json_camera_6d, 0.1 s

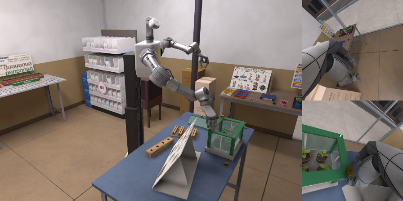R 390 178 1329, 2 93 37, 30 35 -89, 19, tips 15 26 134, 17 75 135, 7 47 77, -11 45 67. L 551 -359 2128, 2 93 37, -100 1 3, 18, tips 16 -34 134, 26 -68 135, 7 -68 135, -11 -44 71. Base. Camera 851, -2 -93 -37
{"right": {"position": [0.390, 0.178, 1.329], "rotation": [0.954, -0.126, 0.274, 0.301, 0.349, -0.888], "gripper": 0.019, "thumb": [0.015, 0.026, 0.134], "index": [0.017, 0.075, 0.135], "middle": [0.007, 0.047, 0.077], "ring": [-0.011, 0.045, 0.067]}, "left": {"position": [0.551, -0.359, 2.128], "rotation": [-0.019, 0.369, -0.929, -1.000, 0.013, 0.026], "gripper": 0.018, "thumb": [0.016, -0.034, 0.134], "index": [0.026, -0.068, 0.135], "middle": [0.007, -0.068, 0.135], "ring": [-0.011, -0.044, 0.071]}, "base": [0.000, 0.000, 0.000]}

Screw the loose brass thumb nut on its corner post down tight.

{"right": {"position": [0.391, 0.178, 1.330], "rotation": [0.944, -0.144, 0.296, 0.328, 0.348, -0.878], "gripper": 0.017, "thumb": [0.015, 0.027, 0.134], "index": [0.016, 0.074, 0.135], "middle": [0.006, 0.047, 0.079], "ring": [-0.011, 0.043, 0.071]}, "left": {"position": [0.552, -0.359, 2.129], "rotation": [-0.019, 0.369, -0.929, -1.000, 0.013, 0.025], "gripper": 0.018, "thumb": [0.016, -0.034, 0.134], "index": [0.026, -0.068, 0.135], "middle": [0.007, -0.068, 0.135], "ring": [-0.011, -0.044, 0.072]}, "base": [0.000, 0.000, 0.000]}
